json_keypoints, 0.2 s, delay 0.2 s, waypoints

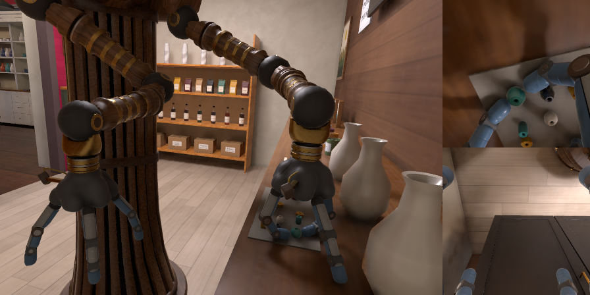R 571 -165 902, 0 0 -100, 0 100 0, 195, tips 0 -110 179, 109 0 179, 0 109 179, -109 0 179. L 810 227 953, 0 0 -100, -25 -97 0, 30, tips 0 25 161, 144 0 159, 0 -25 161, -140 0 163. Base. Camera 1189 -189 1273, -84 49 -23, 49 87 5
{"right": {"points": [571.8, -165.0, 1021.7, 571.6, -272.9, 901.9, 571.4, -57.5, 901.4], "thumb": [0.0, -109.6, 178.9], "index": [109.4, 0.0, 179.0], "middle": [0.0, 109.4, 179.0], "ring": [-109.4, 0.0, 179.0]}, "left": {"points": [810.4, 227.0, 1072.7, 803.6, 202.3, 952.7, 816.4, 251.1, 952.6], "thumb": [0.0, 25.4, 161.3], "index": [143.9, 0.0, 159.4], "middle": [0.0, -24.6, 160.9], "ring": [-140.4, 0.0, 162.6]}, "base": [0.0, 0.0, 0.000]}

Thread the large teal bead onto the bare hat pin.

{"right": {"points": [571.3, -164.7, 1021.4, 571.1, -272.7, 901.6, 570.9, -57.3, 901.2]}, "left": {"points": [809.8, 227.7, 1071.1, 804.8, 207.8, 951.2, 814.9, 246.6, 951.1], "thumb": [0.0, 22.0, 159.9], "index": [135.9, 0.0, 165.4], "middle": [0.0, -17.6, 157.9], "ring": [-133.4, 0.0, 167.6]}, "base": [0.0, 0.3, 0.000]}
